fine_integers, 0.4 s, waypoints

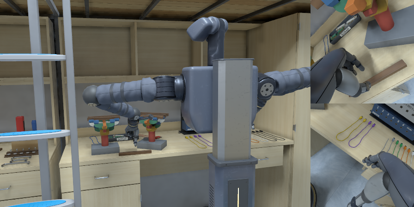R 383 -326 157, -18 20 -96, 96 26 -12, 96, tips 15 -12 123, 21 106 124, 4 106 125, -13 107 122, -28 104 102. L 496 328 70, 0 0 -100, -100 -7 0, 16, tips 15 -25 125, 15 -69 125, 7 -43 74, -10 -40 66, -22 -39 59. Base. Camera -998 427 478, 98 -15 -11, -15 -99 -2
38333,-32561,15693,-17577,-22685,-759,9600,1494,-1207,12305,2112,10567,12423,395,10634,12532,-1254,10670,12162,-2816,10437,10222,49601,32757,6960,22941,-21441,-15,1603,1517,-2526,12456,1525,-6918,12545,671,-4339,7396,-1013,-4028,6593,-2177,-3930,5917,0,0,0

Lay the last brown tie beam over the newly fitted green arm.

38338,-32569,15686,-17574,-22683,-761,9600,1492,-1200,12307,2112,10562,12425,393,10631,12533,-1256,10666,12164,-2816,10434,10224,49459,32772,3619,22931,-21455,-27,1629,1528,-2507,12458,1523,-6918,12565,665,-4329,7394,-1019,-4029,6577,-2153,-3932,5919,3,0,-1
